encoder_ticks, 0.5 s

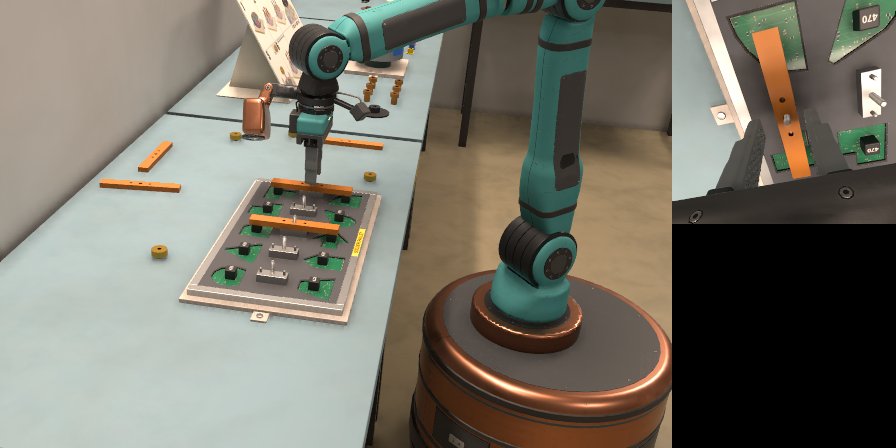R joints -31 0 105 0 76 37, 564 306 65, 0 -1 -100, 9 100 -1, 36. Camera 462 1683 647, 4 -90 -44, -100 -7 6
1691,2047,3238,2045,2908,2464,36

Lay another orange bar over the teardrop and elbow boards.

1791,1975,3287,2045,2931,2365,36
